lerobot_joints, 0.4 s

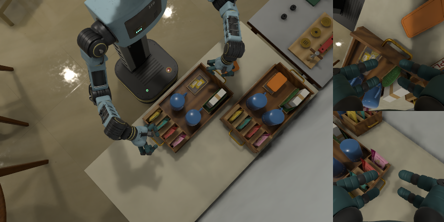R joints 16 26 20 118 51 -98 54, 518 -332 1003, 63 32 -71, 60 -78 19, 33, tips 19 -25 110, 19 24 109, -19 24 109, -19 -24 109. L joints 48 34 -46 100 64 -101 -95, 480 132 895, 1 -18 -98, 81 57 -9, 33, tips 19 25 110, 19 -25 110, -19 -25 109, -19 25 109. Torso joints 683. Base. Camera 569 -303 2021, -11 10 -99, 70 71 -1
{"right_j1.pos": 15.8, "right_j2.pos": 26.3, "right_j3.pos": 20.0, "right_j4.pos": 117.7, "right_j5.pos": 50.7, "right_j6.pos": -98.4, "right_j7.pos": 53.8, "right_grip.pos": 29, "right_thumb_x.pos": 18.5, "right_thumb_y.pos": -24.6, "right_thumb_z.pos": 109.5, "right_index_x.pos": 18.6, "right_index_y.pos": 24.1, "right_index_z.pos": 109.2, "right_middle_x.pos": -18.6, "right_middle_y.pos": 24.3, "right_middle_z.pos": 109.3, "right_ring_x.pos": -18.6, "right_ring_y.pos": -24.4, "right_ring_z.pos": 109.3, "left_j1.pos": 47.8, "left_j2.pos": 33.6, "left_j3.pos": -46.4, "left_j4.pos": 100.4, "left_j5.pos": 63.9, "left_j6.pos": -101.5, "left_j7.pos": -95.2, "left_grip.pos": 30, "left_thumb_x.pos": 18.5, "left_thumb_y.pos": 24.8, "left_thumb_z.pos": 109.7, "left_index_x.pos": 18.6, "left_index_y.pos": -24.6, "left_index_z.pos": 109.9, "left_middle_x.pos": -18.6, "left_middle_y.pos": -24.6, "left_middle_z.pos": 109.1, "left_ring_x.pos": -18.6, "left_ring_y.pos": 24.6, "left_ring_z.pos": 109.1, "t1.pos": 683.3, "forward.pos": 0.0, "left.pos": 0.0, "turn_left.pos": 0.0}

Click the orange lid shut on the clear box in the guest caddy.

{"right_j1.pos": 15.8, "right_j2.pos": 26.3, "right_j3.pos": 20.0, "right_j4.pos": 117.7, "right_j5.pos": 50.6, "right_j6.pos": -98.4, "right_j7.pos": 53.8, "right_grip.pos": 29, "right_thumb_x.pos": 18.5, "right_thumb_y.pos": -23.9, "right_thumb_z.pos": 109.6, "right_index_x.pos": 18.6, "right_index_y.pos": 23.8, "right_index_z.pos": 109.2, "right_middle_x.pos": -18.6, "right_middle_y.pos": 24.6, "right_middle_z.pos": 109.4, "right_ring_x.pos": -18.6, "right_ring_y.pos": -24.6, "right_ring_z.pos": 109.4, "left_j1.pos": 50.9, "left_j2.pos": 37.1, "left_j3.pos": -49.4, "left_j4.pos": 98.9, "left_j5.pos": 64.9, "left_j6.pos": -102.0, "left_j7.pos": -118.1, "left_grip.pos": 29, "left_thumb_x.pos": 18.5, "left_thumb_y.pos": 24.8, "left_thumb_z.pos": 109.6, "left_index_x.pos": 18.6, "left_index_y.pos": -24.7, "left_index_z.pos": 109.8, "left_middle_x.pos": -18.6, "left_middle_y.pos": -24.9, "left_middle_z.pos": 109.2, "left_ring_x.pos": -18.6, "left_ring_y.pos": 24.5, "left_ring_z.pos": 108.5, "t1.pos": 683.2, "forward.pos": 0.0, "left.pos": 0.0, "turn_left.pos": 0.0}
